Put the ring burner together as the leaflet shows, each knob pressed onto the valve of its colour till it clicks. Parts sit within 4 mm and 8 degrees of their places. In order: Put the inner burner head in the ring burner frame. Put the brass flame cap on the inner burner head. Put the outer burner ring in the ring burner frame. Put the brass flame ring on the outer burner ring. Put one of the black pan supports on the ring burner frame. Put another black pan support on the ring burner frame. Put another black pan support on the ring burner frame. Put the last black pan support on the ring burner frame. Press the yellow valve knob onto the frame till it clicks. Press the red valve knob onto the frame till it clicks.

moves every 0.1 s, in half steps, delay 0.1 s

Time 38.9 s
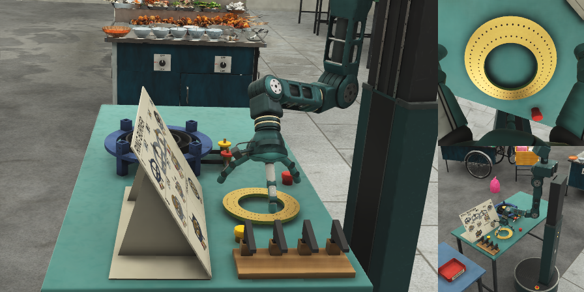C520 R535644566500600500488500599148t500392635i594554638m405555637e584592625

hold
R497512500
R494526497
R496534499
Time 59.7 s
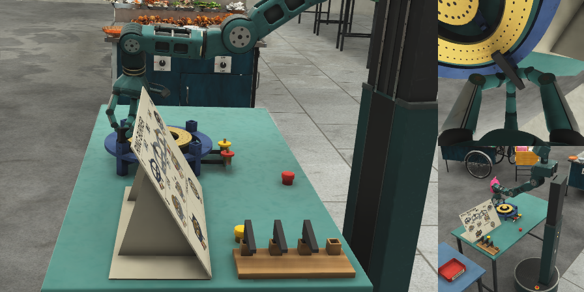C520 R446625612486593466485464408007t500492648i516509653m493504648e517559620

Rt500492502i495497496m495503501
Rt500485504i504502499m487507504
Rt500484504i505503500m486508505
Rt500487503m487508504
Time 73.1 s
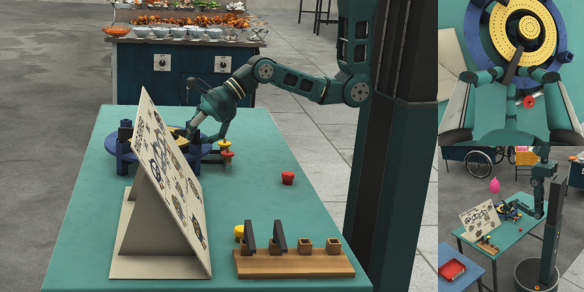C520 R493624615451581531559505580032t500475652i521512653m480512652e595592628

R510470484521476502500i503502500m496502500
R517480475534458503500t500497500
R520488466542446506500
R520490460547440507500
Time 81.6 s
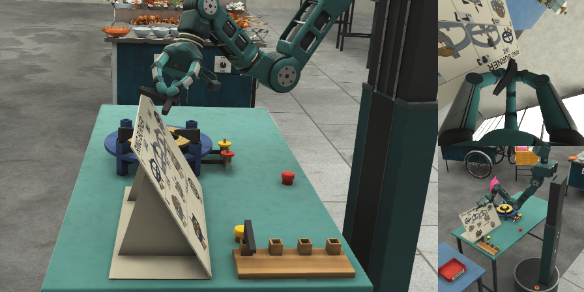C520 R476576543472535411502407463007t500481653i507504650m493504649e541579609

R440482559470554462500
R442486561470554462500
R443494562472554460500
R446498565473552456500
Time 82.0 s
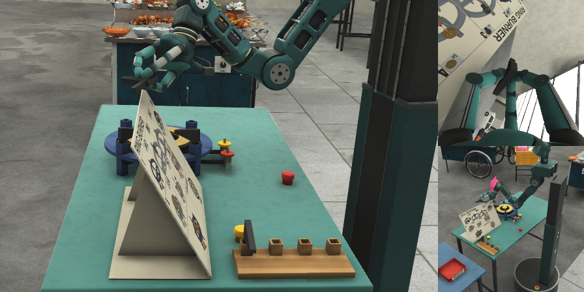C520 R463572556446527420466406491007t500481653i507504650m493504649e539579614

R447502569475552455500
R450506572478552455500
R454512573478552455500
R457516573479550453500
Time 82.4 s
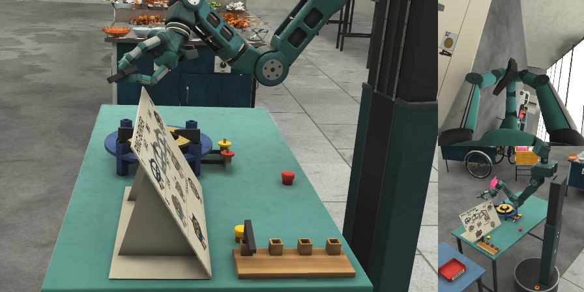C520 R452574571429535438441423524007t500481653i507504650m493504649e535577619

R461522575480550452500
R466522576482550453500
R470528578482552453500
R473530578482552453500
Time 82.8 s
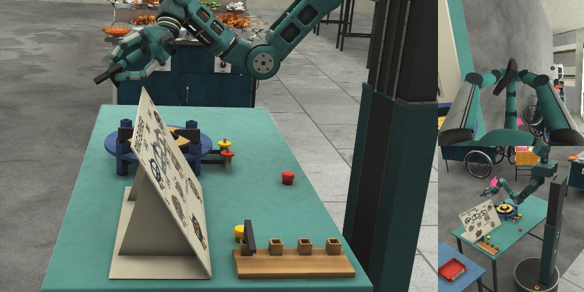C520 R443580589426555462435454560007t500481653i507504650m493504649e531574624

R477532579483552452500
R481534581485552453500
R487538581485552453500
R488540582485554456500
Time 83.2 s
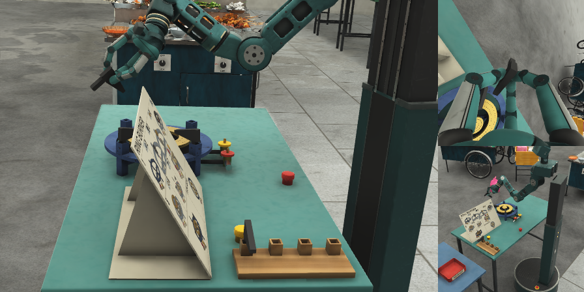C520 R439588606438576480452483586007t500481653i507504650m493504649e526570629

R493540583486556458500
R497542582485556459500
R500544582486556460500
R501546583486556460500
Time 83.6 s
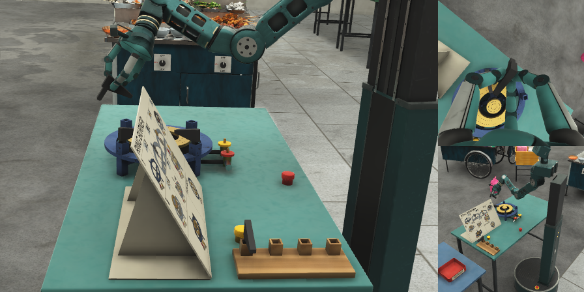C520 R439598624457590492488503599007t500481653i507504650m493504649e523566636

R504546583486558463500
R507544583487558465500
R508544582487558467500
R510542578489556472500
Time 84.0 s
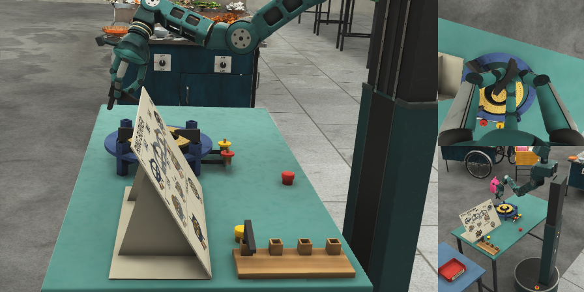C520 R440608641480598495531511595007t500481653i507504650m493504649e521561643

R510536569490548476500
R508528554493540482500
R505518540496530487500
R506512525497520492500
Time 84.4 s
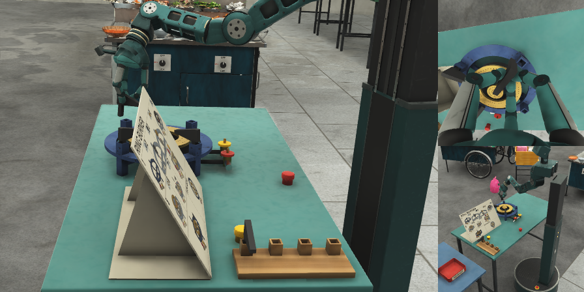C520 R443614653493600493559510580007t500481653i507504650m493504649e519558649

R503504514499510496500
hold
hold
hold
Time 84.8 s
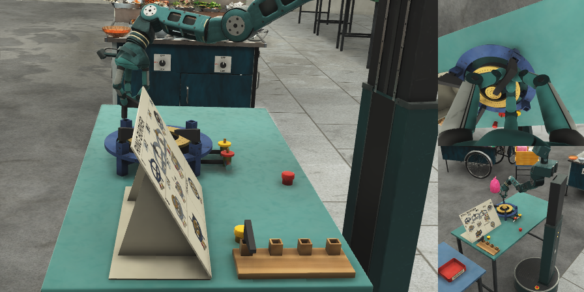C520 R443615655495600493563509577007t500481653i507504650m493504649e519557650

R504500501504500499500
R507504504506500497500
R506510503506500497500
R503516500
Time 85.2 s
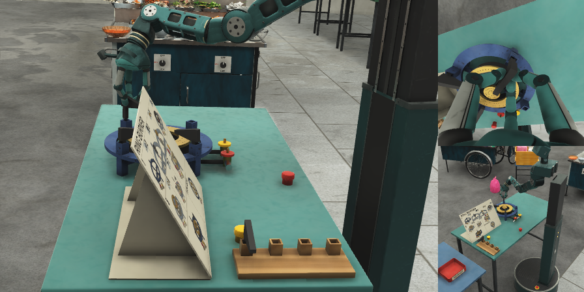C520 R444616656496600496563506578007t500481653i507504650m493504649e519557649

R501522499
R500526500
R500524500
R500522500
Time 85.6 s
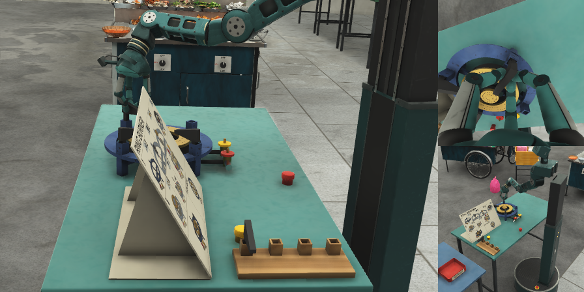C520 R444622655496600496563505578007t500481653i507504650m493504649e519557649

R500516500
R500512500
hold
hold
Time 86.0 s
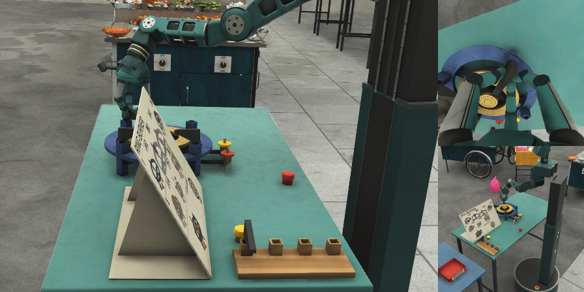C520 R444624655496600496563505578007t500481653i507504650m493504649e518556649

hold
Rt500519491i488493491m511493492
Rt500510495i498499497m502499498
Rt500499498i510506502m490506502
Rt500495499i514508503m486508503
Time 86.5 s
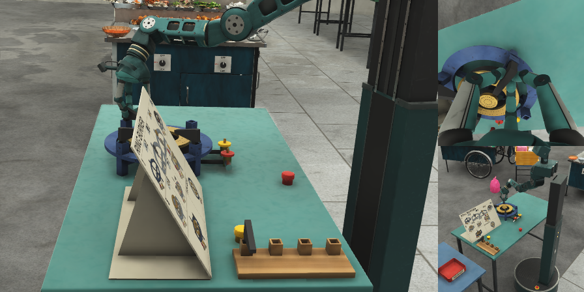C520 R444624655496600496563505578010t500480653i508505649m492505649e518556649

Rt500494499i515509503m485509503
Ri510506502m490506502
Rt500499500i503502501m497502501
hold
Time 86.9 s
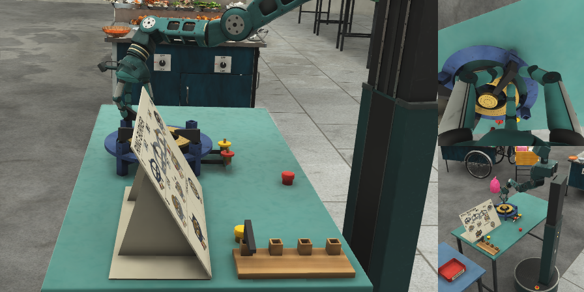C520 R444624655496600496563505578034t500475652i522513653m478513653e518556649

hold
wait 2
R500484500
R500462497500498503500t500497500i502501500m498501500
R497438483503488508500t500496500i503502500m497502500
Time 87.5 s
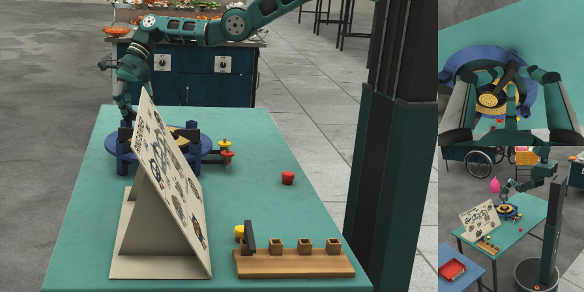C520 R444621655496600496562506578034t500475652i522513653m478513653e519557649

R497422463507476516500
R496416442513462524500
R499424428515452530500
R502434419517446534500
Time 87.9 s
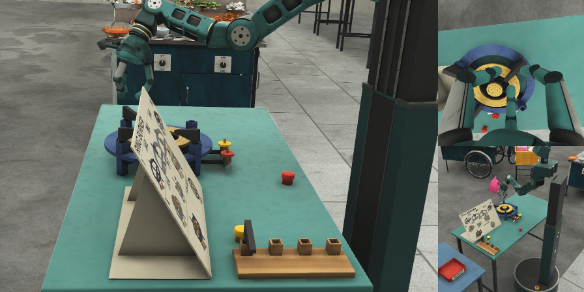C520 R443605645480598501540507591040t500472652i525514653m475514653e523564643

R505440419518444535500
R507446419520444537500
R512450421518446538500
R516456419520446540500
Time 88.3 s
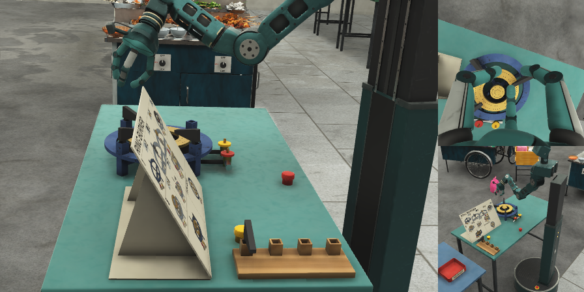C520 R443593628454589501501499600040t500472652i525514653m475514653e528571635

R519458422518446541500
R522460422518444541500
R526460424520444543500
R527462425521446544500
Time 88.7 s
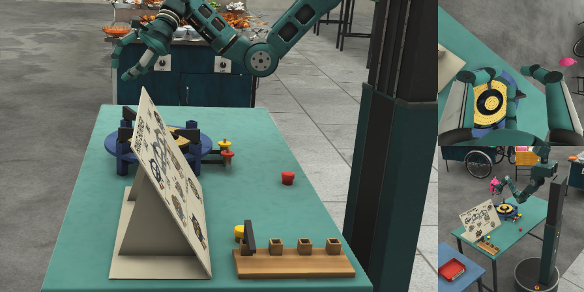C520 R448583610429569488462476589040t500472652i525514653m475514653e535577629

R530466425521448544500
R531470427521448544500
R534472427521446544500
R534476427522446545500
